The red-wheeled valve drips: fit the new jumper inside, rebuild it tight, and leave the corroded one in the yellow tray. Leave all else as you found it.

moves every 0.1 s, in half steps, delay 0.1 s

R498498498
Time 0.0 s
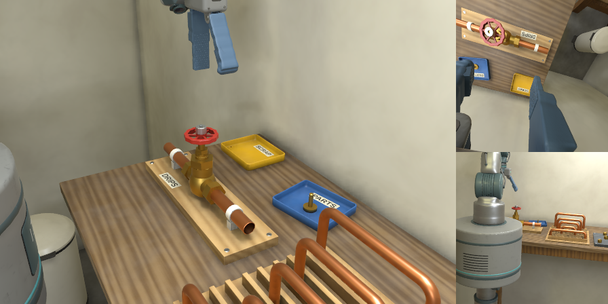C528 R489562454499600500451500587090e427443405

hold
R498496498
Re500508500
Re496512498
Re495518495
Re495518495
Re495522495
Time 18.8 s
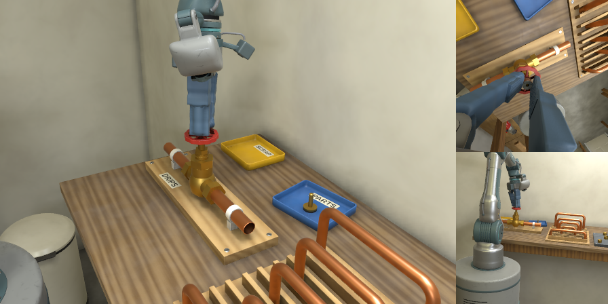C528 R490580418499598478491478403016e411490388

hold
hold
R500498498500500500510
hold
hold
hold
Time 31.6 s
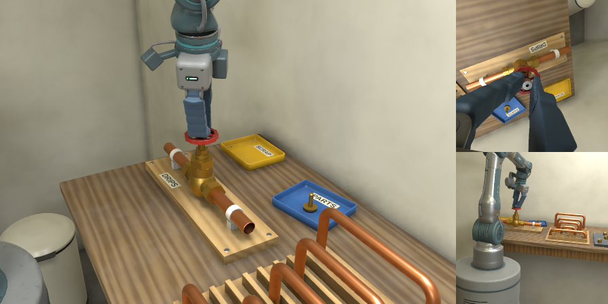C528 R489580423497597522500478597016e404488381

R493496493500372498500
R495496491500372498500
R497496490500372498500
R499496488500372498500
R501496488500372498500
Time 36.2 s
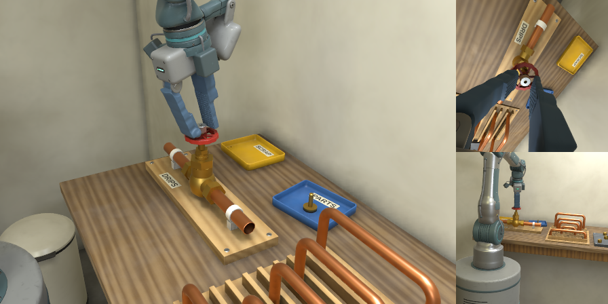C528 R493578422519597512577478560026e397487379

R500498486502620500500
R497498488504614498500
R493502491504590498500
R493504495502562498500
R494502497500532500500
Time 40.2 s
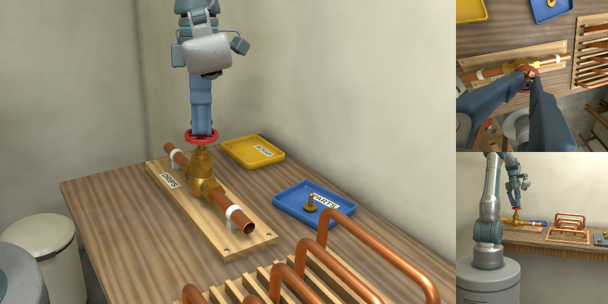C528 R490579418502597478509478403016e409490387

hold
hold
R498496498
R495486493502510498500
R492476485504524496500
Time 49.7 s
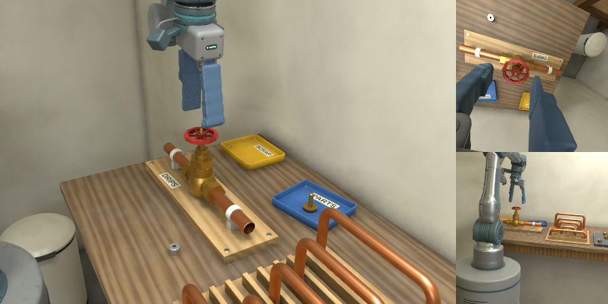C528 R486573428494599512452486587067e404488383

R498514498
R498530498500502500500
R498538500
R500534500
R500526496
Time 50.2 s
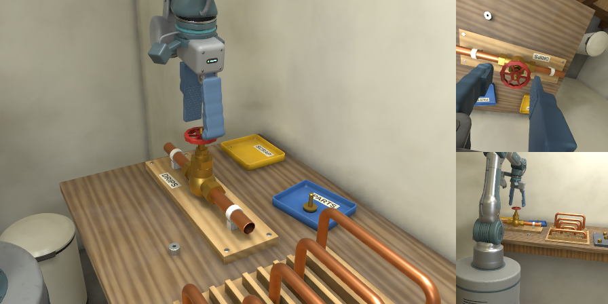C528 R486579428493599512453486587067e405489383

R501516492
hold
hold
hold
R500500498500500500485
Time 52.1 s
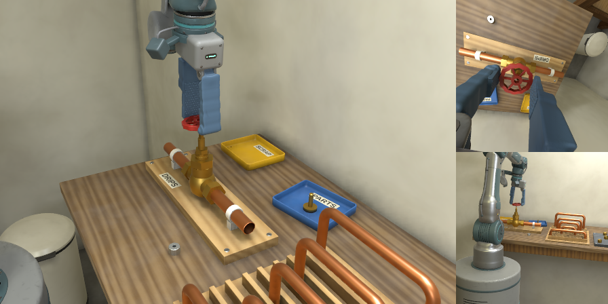C528 R485574425493599513453486587056e403488382

R427540449
R438576459
R451592468
R465600476
R474604481
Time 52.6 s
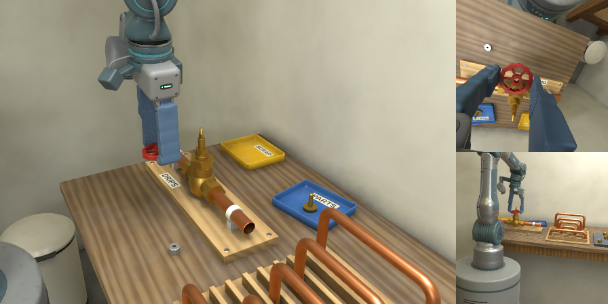C528 R469586414493599513452486587056e390487377

R483602488
R491594495
R494572497
R496552500
R496532500
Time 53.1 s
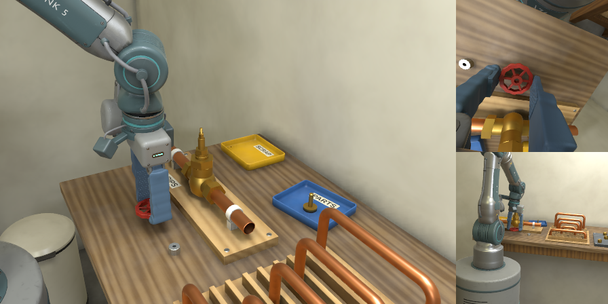C528 R465610411493599512452486587056e399488380

R498520500
R498510498
hold
hold
R498504498500498502510
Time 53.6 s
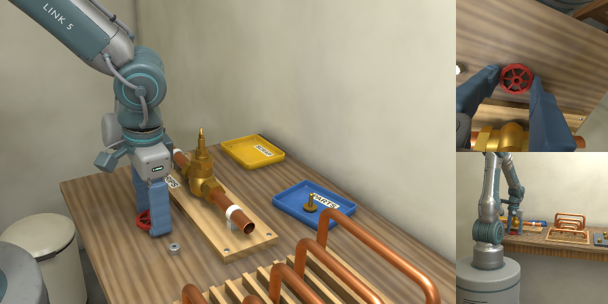C528 R465615411494599512452486587056e402488381

hold
hold
R498504500502500500500
hold
hold
R496488504
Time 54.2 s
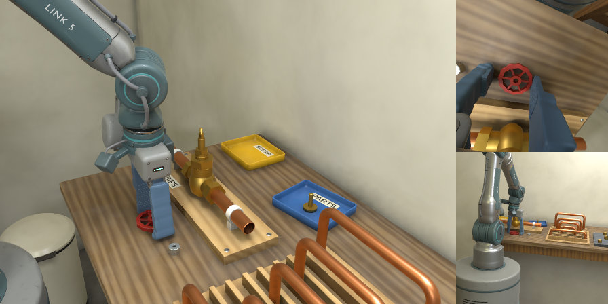C528 R465615411493599511452487587067e402488381

R495472505502506498486
R499448506503534490500
R505432505504564480500
R510424503511586471500
R514426504520594464500
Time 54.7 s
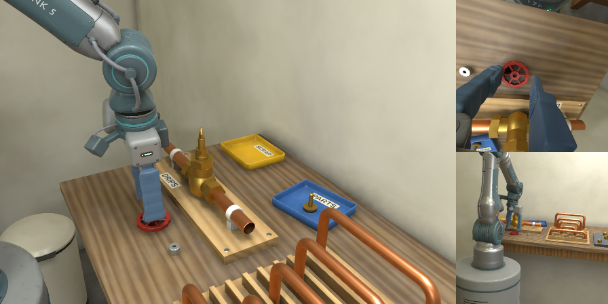C528 R465609412499599513465488593052e391487377

R518430502530596465500
R522430503537596472500
R528428503544596485500
R534428504547598497500
R543430507542598517500
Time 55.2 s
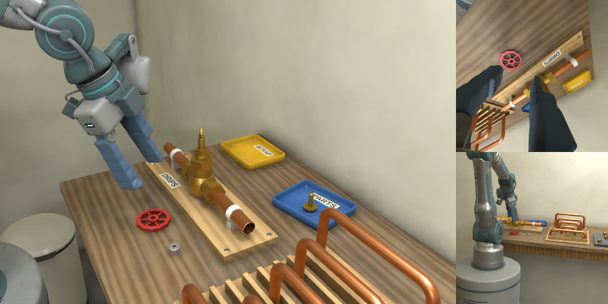C528 R470589413540590519544463582053e366491366

R553438508532596538500
R565448514516590556500
R574460519501580564500
R584486524489560559500
R584516526484540547500
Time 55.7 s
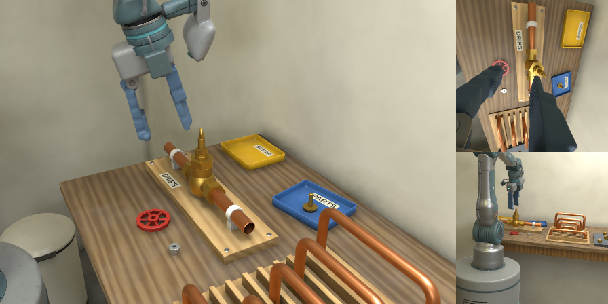C528 R485574416521597510596478514053e386487375

R554554518489518527500
R519576508495506509500
R496574500
R494562499
R500552500
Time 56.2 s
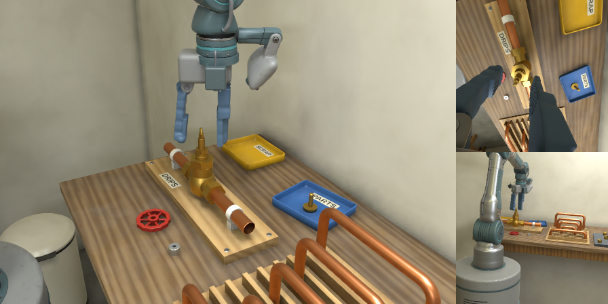C528 R496587420499600500600501497053e413490386

R498544500
R492530499
R486514500
R488502501
hold
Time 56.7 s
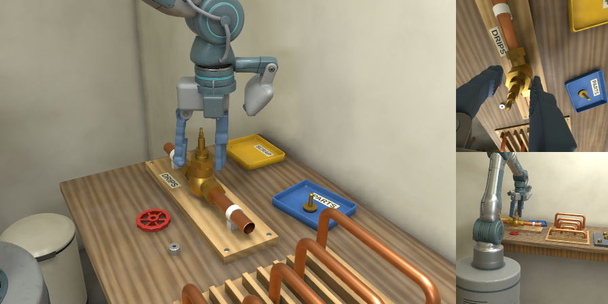C528 R495597420500600500600500497053e415491387

hold
R498498500500500500460
R498498500500500500460
R498498500500500500460
R498498500500500500460
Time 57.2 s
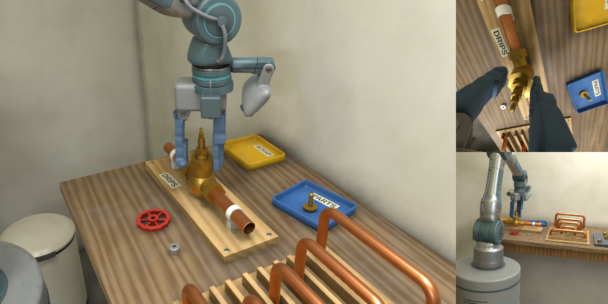C528 R494597420500600500600500497038e415491387

R502498498500500500490
R502498498500500500490
R502498500500498500490
R500498502500490500500
R499498506502476500500
R499498510502454500500
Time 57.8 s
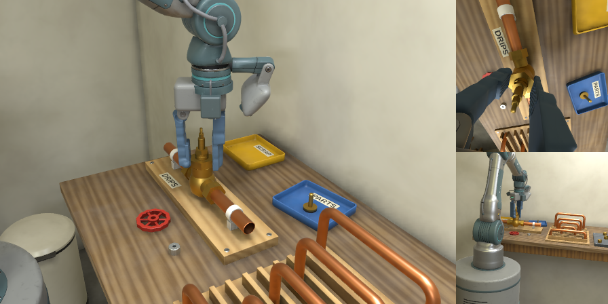C528 R494597420500600500600500501037e415491387

R496498514502432500500
R492498515500408500500
R488498517500388500500
R484498514500378500500
R480498512500376500500
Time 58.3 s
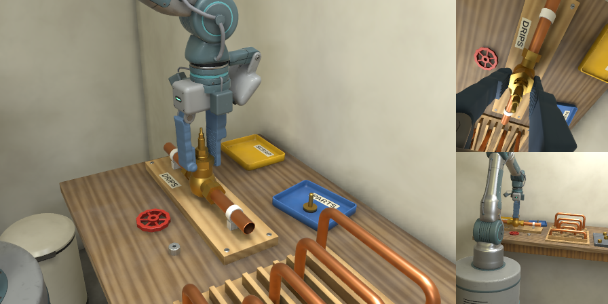C528 R493597423500600500575500567037e415491388

R477498507500376500500
R475498503500376500500
R476498497500376500500
R477498491498376500500
R477498487498376500500
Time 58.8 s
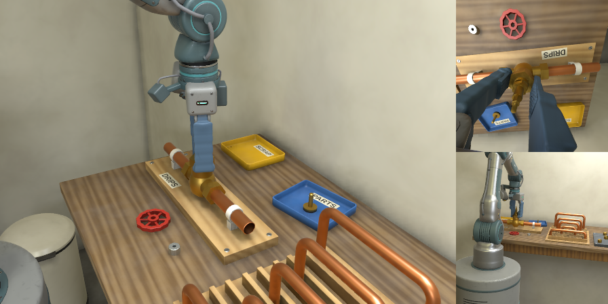C528 R489597425500600501477499597037e412490387

R480498482498376500500
R484498478498376500500
R489498475496378500500
R493498473496378498500
R499498472496378498500
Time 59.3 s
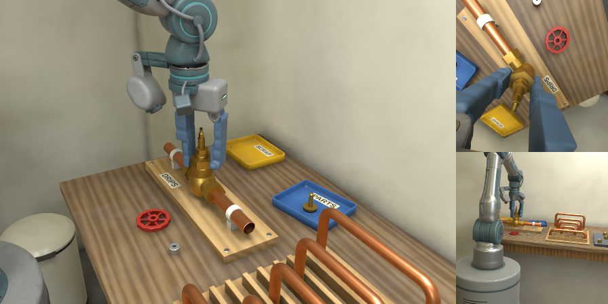C528 R485597422499600502403499526037e408489385

R505498472496378498500
R509498473498378496500
R515498476498378496500
R518498480498376496500
R522498484498376496500
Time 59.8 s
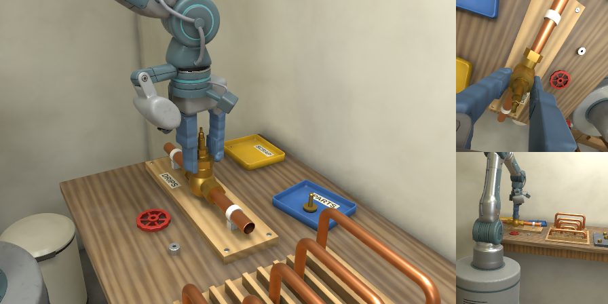C528 R486596417498600501431499428037e408489384

R521498488499386494500
R515498494501426494500
R508498497500470496500
hold
hold
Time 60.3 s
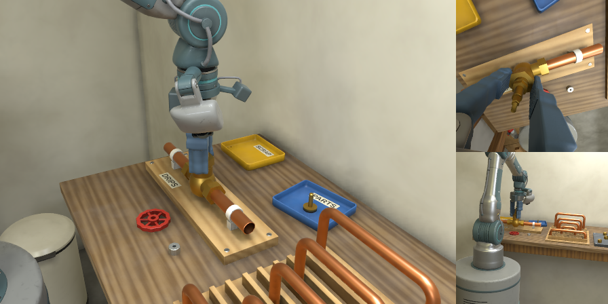C528 R488596416498600500489500401037e410489385

R504498496500500496516
hold
hold
hold
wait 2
R496496500500502500500
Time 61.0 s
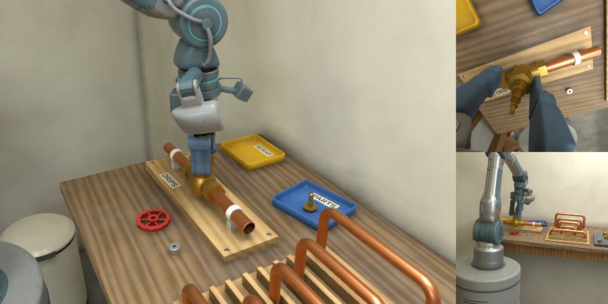C528 R489597416500600500489500401053e410489384

R491496495500518500500
R483496492500542500500
R478498497500578500500
R477496509500608500500
R478498518500624500500
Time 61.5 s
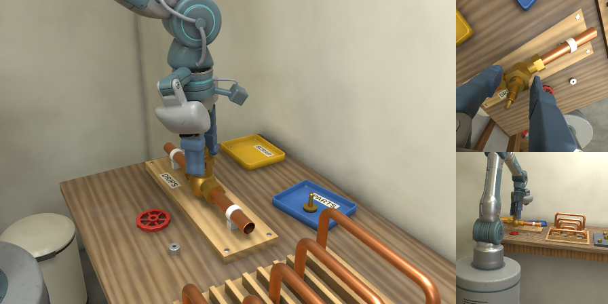C528 R487596415500600500462500408053e407489383

R481498522502626500500
R489498525502626500500
R495498528502628500500
R501498528500628502500
R507498527502628502500
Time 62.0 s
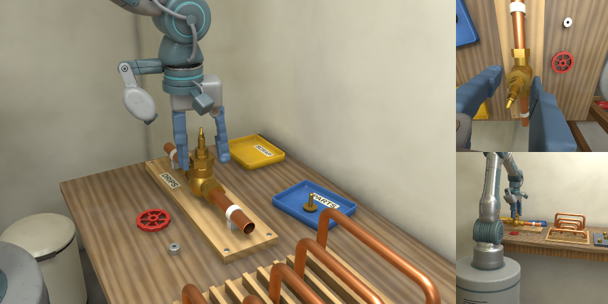C528 R483596420500600500400500491053e406489384

R513498524502626500500
R516496520502628500500
R520498514500628500500
R525498509500628500500
R526498503500626500500
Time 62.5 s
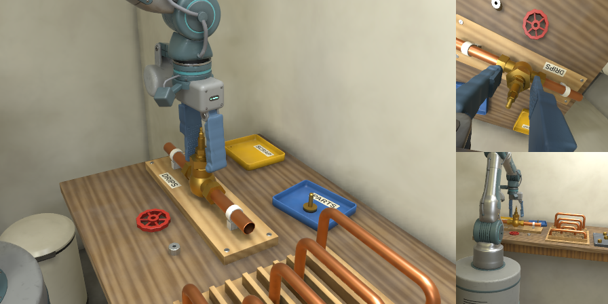C528 R487596426499600500448500585053e411490387

R525498497502626498500
R523498491502628498500
R522498486502628500500
R520498482500626500500
R515498476500626500500
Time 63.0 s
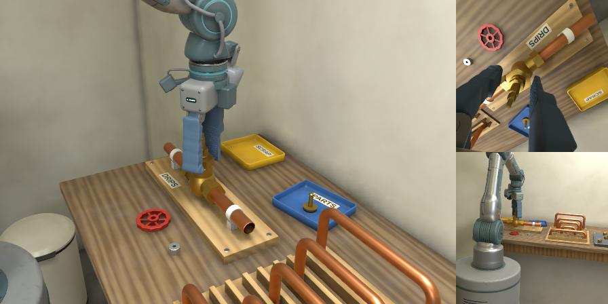C528 R494596425499600501553500585053e415491388

R509496473500628500500
R503496472500628500500
R497498473500626500500
R493498477500622500500
R486498486500600500500
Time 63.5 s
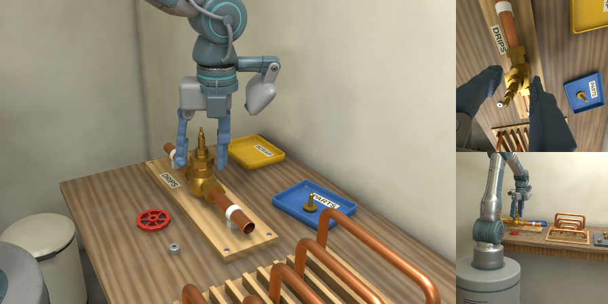C528 R496596419499600501600501491053e416491387

R485500494498570500500
R486500500498536500500
hold
hold
hold
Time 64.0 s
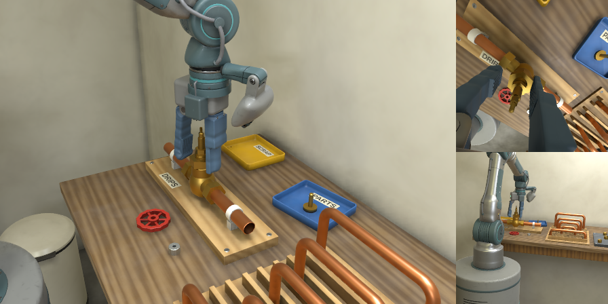C528 R494597417499600500580501441053e414490386

R500498500500500500460
R498498500500500500460
R498498500500500500460
R498498500500500498460
R500496496
